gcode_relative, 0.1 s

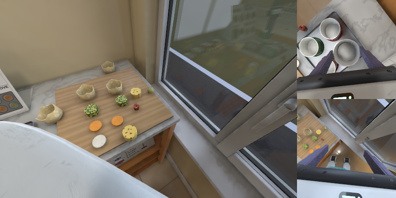R 347 -50 536, 34 0 -94, 0 -100 0, 128. L -37 676 113, -24 -13 -96, -42 91 -1, 93. Head 25 48. Camera 141 34 463, 61 28 -74, 42 -91 0

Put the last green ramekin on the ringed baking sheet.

T2 G91 G1 X0.0 Y0.3 Z-2.6 A0.0 B0.0 C0.0 S84.6
